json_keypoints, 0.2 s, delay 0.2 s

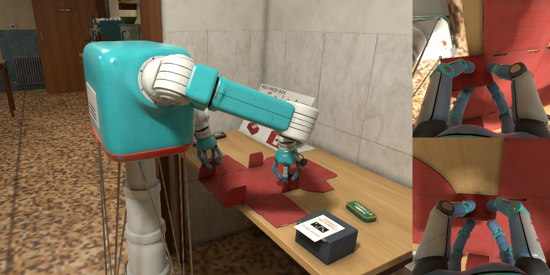R 506 -146 62, 15 6 -99, -69 72 -6, 30, tips 0 -21 123, 20 0 124, 0 22 123, -22 0 123. L 312 84 65, 25 -6 -97, 70 70 14, 30, tips 0 21 123, 22 0 123, 0 -22 123, -22 0 123. Base. Camera -232 -997 607, 41 85 -34, 90 -43 -1
{"right": {"points": [488.5, -153.1, 180.1, 523.3, -163.8, 63.1, 488.9, -128.3, 60.1], "thumb": [0.0, -20.5, 123.3], "index": [19.6, 0.0, 123.7], "middle": [0.0, 22.4, 123.1], "ring": [-22.4, 0.0, 123.1]}, "left": {"points": [281.7, 91.6, 180.8, 329.1, 101.3, 68.2, 294.3, 66.6, 61.5], "thumb": [0.0, 20.8, 123.2], "index": [21.8, 0.0, 123.1], "middle": [0.0, -22.2, 123.2], "ring": [-21.8, 0.0, 123.3]}, "base": [0.0, 0.0, 0.000]}

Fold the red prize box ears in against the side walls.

{"right": {"points": [488.2, -153.1, 179.6, 518.0, -158.6, 62.2, 493.7, -133.5, 60.1], "thumb": [0.0, -12.5, 123.3], "index": [10.6, 0.0, 123.3], "middle": [0.0, 14.7, 123.2], "ring": [-14.7, 0.0, 123.2]}, "left": {"points": [282.0, 91.4, 180.7, 324.4, 96.1, 67.2, 299.7, 71.5, 62.4], "thumb": [0.0, 12.8, 123.3], "index": [14.1, 0.0, 123.2], "middle": [0.0, -14.5, 123.3], "ring": [-14.1, 0.0, 123.3]}}
